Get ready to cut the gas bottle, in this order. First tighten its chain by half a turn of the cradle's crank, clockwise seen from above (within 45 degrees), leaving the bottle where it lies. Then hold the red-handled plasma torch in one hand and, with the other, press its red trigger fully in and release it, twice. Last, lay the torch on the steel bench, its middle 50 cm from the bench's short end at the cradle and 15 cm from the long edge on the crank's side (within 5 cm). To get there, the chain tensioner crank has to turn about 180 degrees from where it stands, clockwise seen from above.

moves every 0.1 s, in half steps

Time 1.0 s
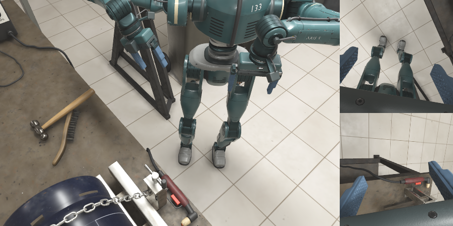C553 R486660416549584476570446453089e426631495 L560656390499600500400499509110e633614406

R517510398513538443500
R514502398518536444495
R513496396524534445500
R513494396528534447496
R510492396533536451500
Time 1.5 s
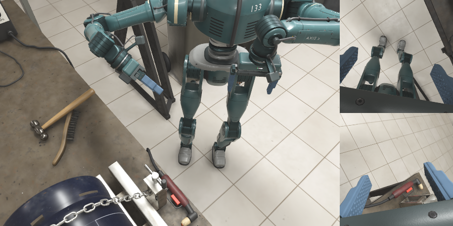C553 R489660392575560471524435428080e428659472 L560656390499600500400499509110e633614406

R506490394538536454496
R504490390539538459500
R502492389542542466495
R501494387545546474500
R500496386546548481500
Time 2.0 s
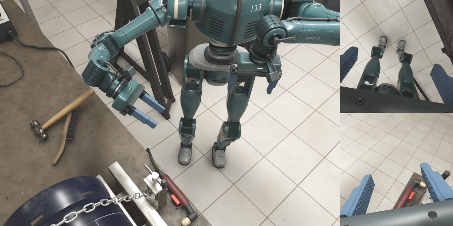C553 R491658363581545463477466409071e437666451 L560656390499600500400499509110e633614406

R499502381546552491500
R497508381544554502500
R498516382542552514500
R500522396537546520500
R504524425528534521500
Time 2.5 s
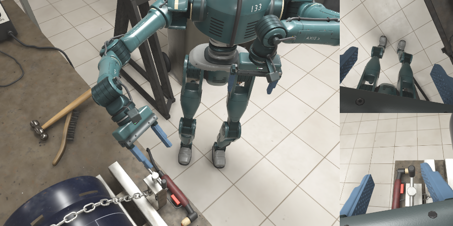C553 R492661331557566452436499423071e452655429 L560656390499600500400499509110e633614406

R501522457517522517500
R497512482
hold
R497502500500502500500
hold
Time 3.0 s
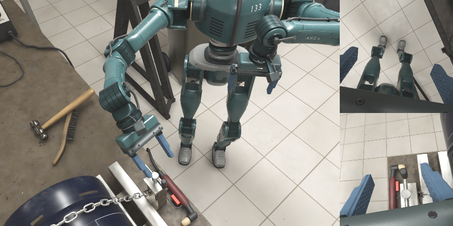C553 R493664328550572452431500428071e457651424 L560656390499600500400499509110e633614406

hold
hold
R499512498500500500494
R501526494500500500479
R502546489
R505560484500498500483
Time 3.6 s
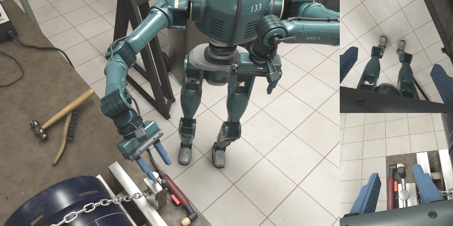C553 R493670326550572452431500428046e457653424 L560656390499600500400499509110e633614406

R514568475
R523566471500500500497
R525550474
R519530481500500500473
R508512491
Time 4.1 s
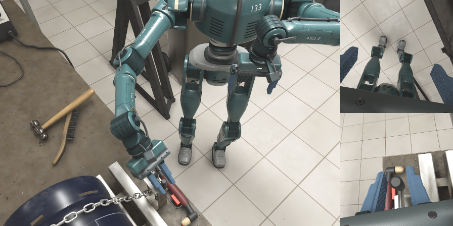C553 R498683320551572453432500427025e464657420 L560656390499600500400499509110e633614406

hold
R500500500
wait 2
R499500498500502500494
R494500495500514500500
R484500489500530500500
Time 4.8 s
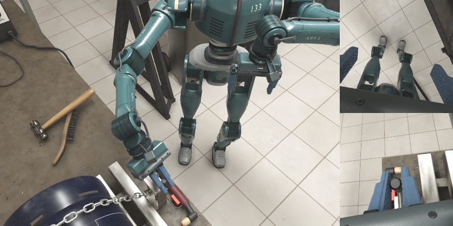C553 R497684320549572451429500430016e464658420 L560656390499600500400499509110e633614406

R471500484500548500500
R457500482498564501500
R443500487498576501500
R436500498500582500505
R436500510500584500500
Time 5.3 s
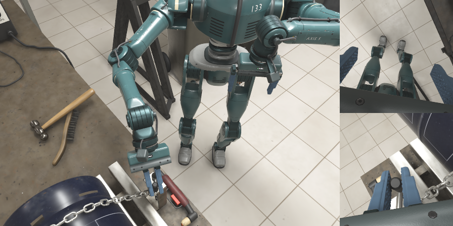C553 R488684316515572432402500479016e458658424 L560656390499600500400499509110e633614406

R439500522500584500504
R447500532500584500500
R455500540500586500500
R466500548500586500500
R475500553500586500500e535484474
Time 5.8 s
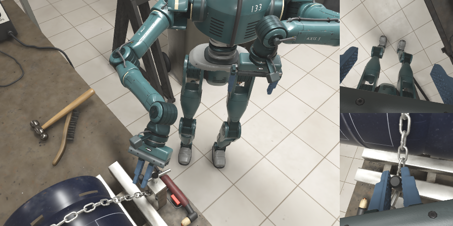C553 R476684324464572441414500552016e461658422 L560656390499600500400499509110e633614406

R487502557502584499500e539460469
R497502557500584500500e548444464
R509502553500580500500e559450466
R516502545500574500500e569456469
R516502535499558498500e559470476
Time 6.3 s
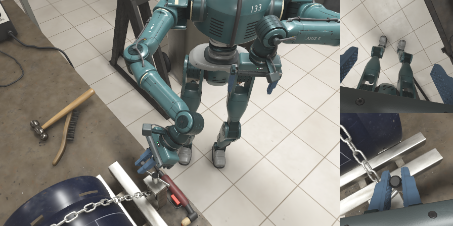C553 R476683336434572479470500595016e475646413 L560656390499600500400499509110e633614406

R515500527500542500516e550486483
R510500517500522500500e527496490
hold
hold
hold
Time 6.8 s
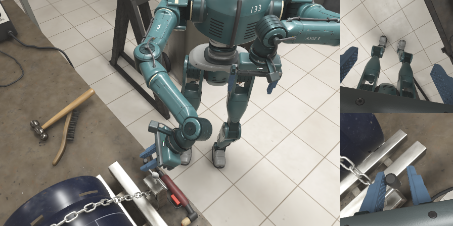C553 R478683340431572492488500599032e482644411 L560656390499600500400499509110e633614406

hold
R512484499502488499504
R523466501502474499507e474466509
R522438503502454496500
R516428511504436495504
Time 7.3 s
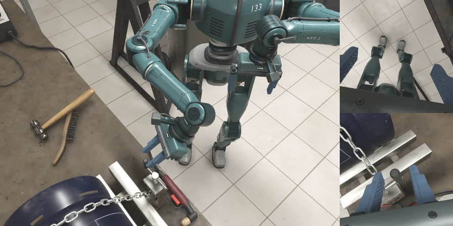C553 R482674340436573477465499594042e476638413 L560656390499600500400499509110e633613406

R506460525505428496500
R504506539506426498503
R509546538508424497500
R514564532508424497503
R516572525507424500500
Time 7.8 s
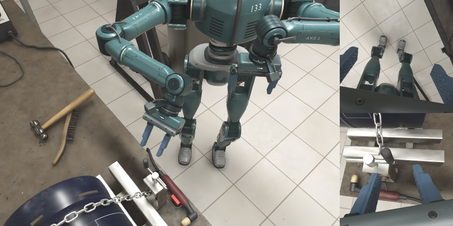C553 R484680349465576445414497550049e451639428 L560656390499600500400499509110e633614406

R518574521507424500504
R520574520507426500500
R520576520507426500503
R520578520507424502500e467520547
R519582519505424504500e478514534
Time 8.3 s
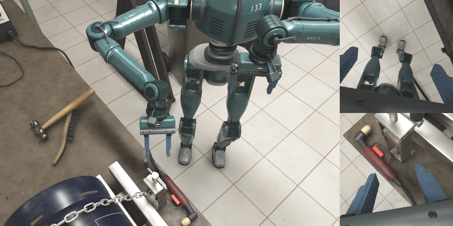C553 R489700354505580440401494484056e438647442 L560656390499600500400499509110e633613406

R520588517505424504500
R519590516504428502500
R515576507501444502500
R510556497500462503500
R506530495500480503500
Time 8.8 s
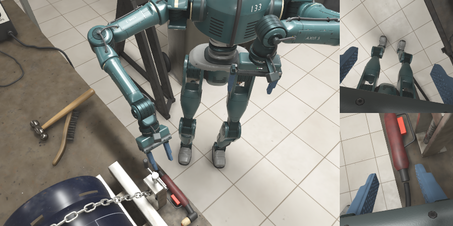C553 R493719355531581451421493439056e438652444 L560656390499600500400499509110e633614406

hold
hold
hold
hold
R503512490500498500497
R507528480501498502491
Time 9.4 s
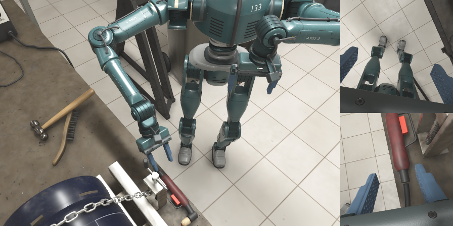C553 R493720355531581451422493438053e439653443 L560656390499600500400499509110e633614406

R513546468
R514558462
R514556462
R515546469
R512532479
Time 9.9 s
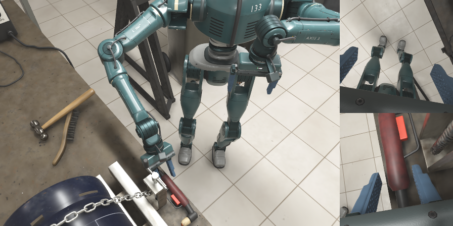C553 R497733346531582452422493438047e447660434 L560656390499600500400499509110e633614406

R508522487500500500500
R502510493
hold
R500500500
R500500500500500500460
R500500500500500500460
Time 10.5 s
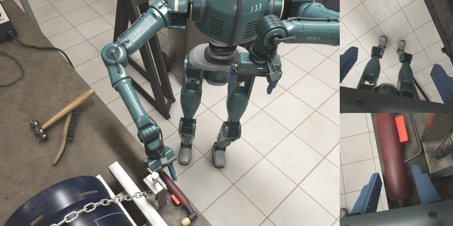C553 R498736344531582452422493438046e450662432 L560656390499600500400499509110e633614406

R500500500500500500460
R500500500500500500463
hold
hold
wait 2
R502490503 L484508495503496500490
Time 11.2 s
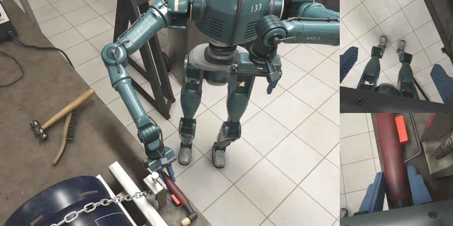C553 R498736344531582452422493438033e450662432 L560656390499600500400499509110e633614406

R504478509498498501500 L463516487505490504480
R504448522494496502500 L435530479512480509500
R498424541492494503500e455452536 L415540473517470513483
R490410557491492504500 L403546470520464517500
R480412567489492506500 L398546466520460520489
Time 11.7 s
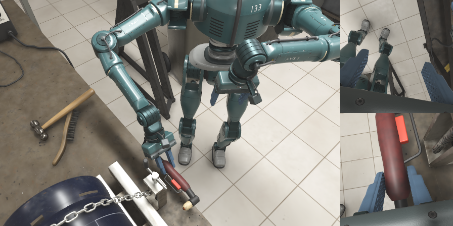C553 R497721354530581450425487435033e442654439 L540665383487598513402489485077e619620402

R472420573488492507500 L397548464518456524500e434546489
R467424577486490505500 L395548466517454527489e440548492
R464428576489490506500 L397550464516454528500e445550496
R465432573491492504500 L397550462514456529495e448550501
R471448559492494503500 L403554460510460527500e445552503
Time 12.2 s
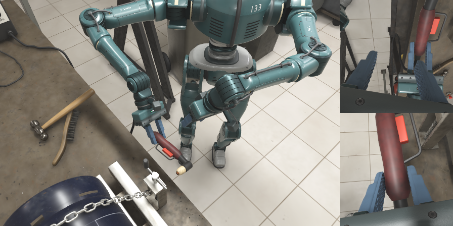C553 R488703373530577444431477431033e429646461 L513678373459590518420474446057e603633400

R480464540 L411554461508464524500e446550508
R490480520 L435548469504474519500e458538506
R496490505 L459538478501484512500e476528508
L482520489499492506500
L495506496
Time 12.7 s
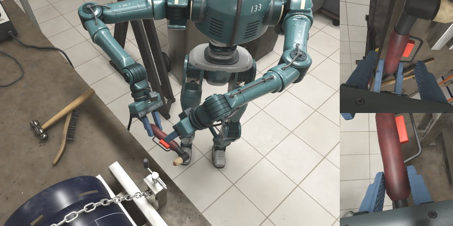C553 R486700377531577444432476431033e427645468 L501687368447584513433468433057e593642402

hold
hold
L492510503
L484522505
L478534507
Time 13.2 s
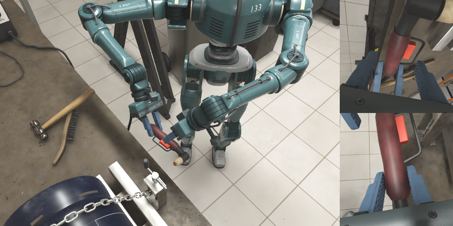C553 R486700377531577444432476431033e427645468 L499690368447584512433468432057e592643402

L478538501500498500500
L486532501
L493518498
hold
R503494500497498500500
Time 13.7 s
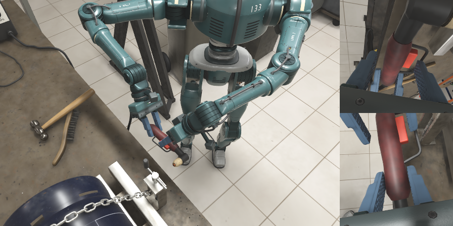C553 R486701377530577444432477431033e427645468 L496695368447584512434468432057e587647404

L500502500
L500502500500500500470
hold
hold
hold
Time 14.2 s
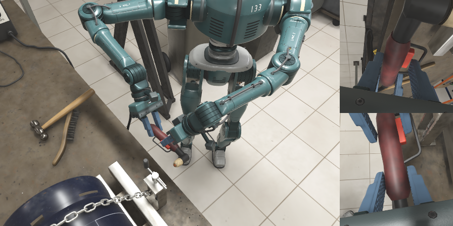C553 R486700377530577444432476430033e427645468 L496696368447584512434468432037e587647404

hold
R501496502
hold
hold
L501500502500500500520
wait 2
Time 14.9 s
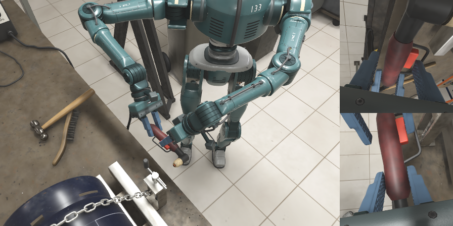C553 R486700377530577443432476431033e427645468 L496696368447584512434468432055e588647404

L499500498
hold
hold
hold
L500500497500500500471
hold
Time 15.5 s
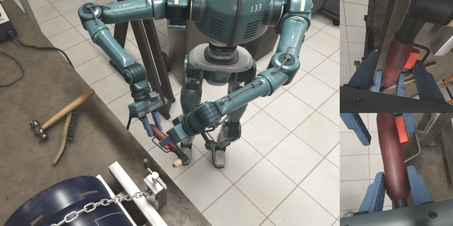C553 R486700377530577443432476431033e427645468 L496696368447584513434468432053e587647404

hold
hold
hold
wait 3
L500500500498500501520
hold
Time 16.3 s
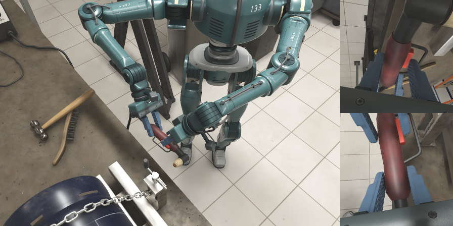C553 R486700377531577444433476430033e427645468 L496696368447584512434468432041e587647404

L501500502500500500500
hold
hold
hold
L502492499
L504480502
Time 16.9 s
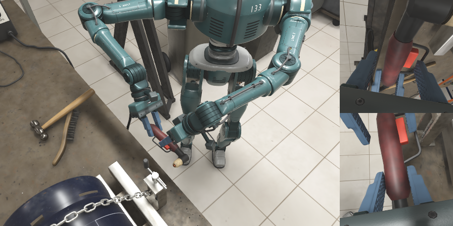C553 R486700377531577444432476430033e427645468 L496695368447584512434468432057e588647404

R494500512 L514460505500498500508
R482504526 L522442506
R463512547 L528436504500500500518
R439520570500504500500 L525442504e531464492
R421528581502512499500 L520456500500500500507
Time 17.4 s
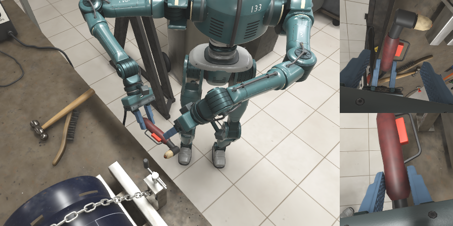C553 R476704388530576443431476432033e425644480 L502681369447584512434468432080e596640401

R411532581504522495500 L514470499
R402534570505530494500 L510484500
R396536557507534492500
R390542539507538492500
R384548518506540491500 L500500500
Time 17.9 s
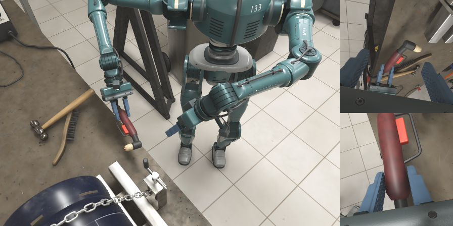C553 R450714403518578439413484454033e427641503 L504678369447584512434468432080e598637401

R391556494506540491500 L500500500
R403568472506538491500
R428574463504532492500
R455574469501524494500
R480558480499514496500
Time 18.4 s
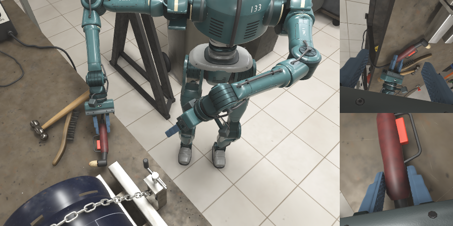C553 R430733397506579438402492480033e425644492 L504678369447584512434468432080e598637401

R496534491500508497500
R502512496
R502504499
hold
hold
